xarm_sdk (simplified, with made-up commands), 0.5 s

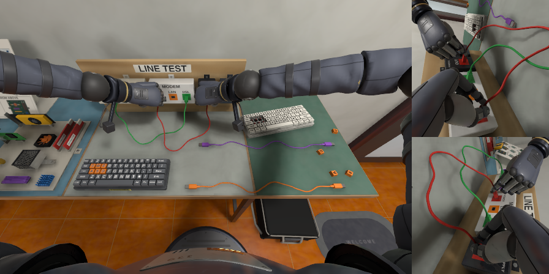R 583 -1 120, 64 0 -77, 0 100 0, 0, tips 15 37 125, 16 52 126, 6 44 72, -10 41 64, -21 39 58. L 579 178 119, 64 0 -77, -1 100 0, 0, tips 16 -38 125, 17 -54 126, 7 -43 71, -10 -40 63, -21 -39 57. Base. Head 0 54. Camera 123 0 534, 59 0 -81, 0 -100 0
right.set_servo_cartesian([582.7, -1.1, 120.0, 179.8, 39.8, 180.0])
right.set_gripper_position(0)
right.move_thumb(15.1, 36.6, 125.2)
right.move_index(16.4, 52.5, 125.8)
right.move_middle(6.5, 43.8, 72.4)
right.move_ring(-9.7, 40.7, 64.3)
right.move_little(-21.2, 39.2, 58.1)
left.set_servo_cartesian([578.7, 178.4, 119.4, -179.7, 39.8, -179.4])
left.set_gripper_position(0)
left.move_thumb(15.6, -37.9, 124.5)
left.move_index(16.8, -53.9, 126.0)
left.move_middle(6.6, -43.2, 71.3)
left.move_ring(-9.6, -39.9, 63.4)
left.move_little(-21.3, -39.3, 57.0)
base.move(0.0, 0.0, 0.0)
head.move(0.1, 53.9)

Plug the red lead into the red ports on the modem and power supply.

right.set_servo_cartesian([596.8, -4.2, 118.6, 179.8, 39.7, 185.9])
right.move_thumb(16.8, 58.4, 118.5)
right.move_index(19.4, 35.7, 119.3)
right.move_middle(6.5, 43.8, 66.7)
right.move_ring(-9.6, 40.5, 58.7)
right.move_little(-20.0, 39.2, 54.5)
left.set_servo_cartesian([595.7, 181.4, 120.2, -179.7, 40.0, -184.9])
left.move_thumb(16.5, -54.9, 118.9)
left.move_index(19.4, -37.0, 120.0)
left.move_middle(6.6, -43.2, 66.5)
left.move_ring(-9.6, -40.1, 58.7)
left.move_little(-20.5, -40.3, 54.0)
base.move(-0.4, 0.0, 0.0)
